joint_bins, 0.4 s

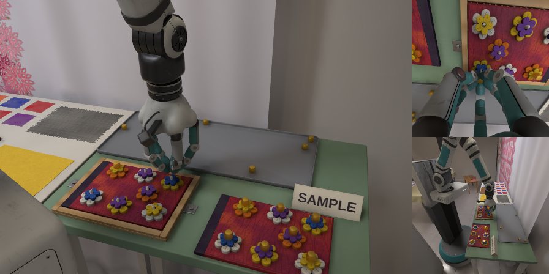R joints -11 27 127 0 26 -52, 463 78 62, 0 0 -100, 47 88 0, 9, tips 0 -13 146, 11 -4 146, 7 10 146, -7 10 146, -12 -4 147. Torso joints 696. Base. Camera 65 -366 491, 63 56 -53, 65 -76 -3

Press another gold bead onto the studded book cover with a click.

128 128 131 128 125 128 0 128 130 127 126 129 127 127 126 127 130 126 126 130 128 126 128 128 128 128
